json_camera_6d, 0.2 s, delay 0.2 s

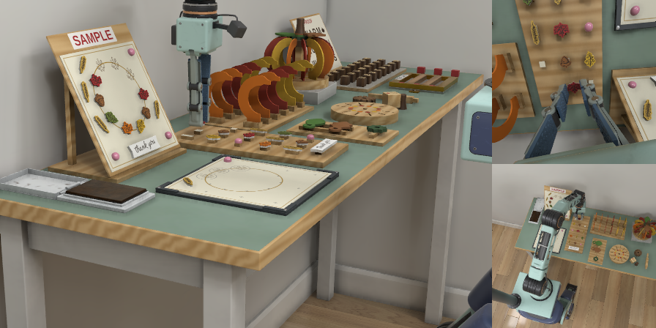R -89 -96 1543, -2 96 29, -27 27 -92, 25. Base. Camera 401, 2 -96 -28
{"arm": {"position": [-0.089, -0.096, 1.543], "rotation": [0.962, 0.102, -0.253, -0.272, 0.273, -0.923], "gripper": 0.025}, "base": [0.000, 0.000, 0.000]}

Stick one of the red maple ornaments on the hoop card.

{"arm": {"position": [-0.079, -0.078, 1.453], "rotation": [0.960, 0.096, -0.263, -0.279, 0.268, -0.922], "gripper": 0.019}, "base": [0.000, 0.000, 0.000]}
